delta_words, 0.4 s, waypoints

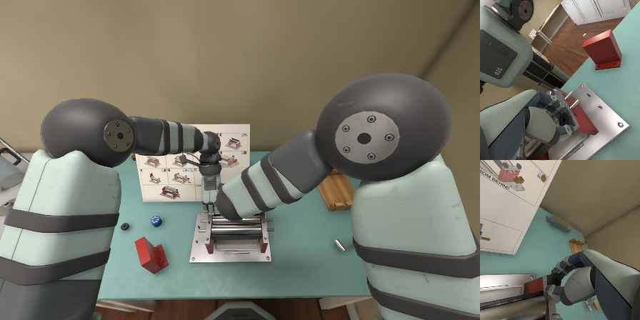R 71 503 288, 0 100 -1, 70 0 71, 17, tips 12 24 104, 20 54 105, 5 54 105, -9 36 47. L -94 503 288, 0 100 0, -9 0 100, 17, tips 12 -25 104, 20 -54 105, 5 -54 105, -8 -36 46. Base. Camera 1480, 0 71 70, 100 0 0

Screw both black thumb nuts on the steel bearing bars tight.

R left 1 ccw 6 open 1t500499500i500501500m499501500r500499501 L left 1 down 1 ccw 6 open 1t500501500i500499500m500499500r500501501 B500500500
